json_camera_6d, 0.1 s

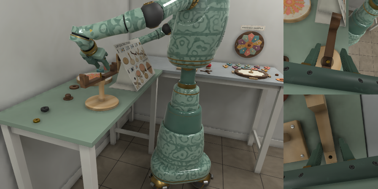R -109 -234 1658, -28 85 44, 33 -35 88, 41. L -190 -136 957, 25 46 85, 91 19 -37, 50. Base. Camera 434, 2 -92 -38
{"right": {"position": [-0.109, -0.234, 1.658], "rotation": [-0.902, -0.394, 0.180, 0.328, -0.350, 0.877], "gripper": 0.041}, "left": {"position": [-0.190, -0.136, 0.957], "rotation": [0.333, -0.866, 0.374, 0.908, 0.188, -0.374], "gripper": 0.050}, "base": [0.000, 0.000, 0.000]}

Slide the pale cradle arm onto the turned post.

{"right": {"position": [-0.108, -0.235, 1.658], "rotation": [-0.902, -0.393, 0.179, 0.327, -0.351, 0.877], "gripper": 0.012}, "left": {"position": [-0.190, -0.136, 0.957], "rotation": [0.333, -0.865, 0.374, 0.908, 0.188, -0.374], "gripper": 0.050}, "base": [0.000, 0.000, 0.000]}
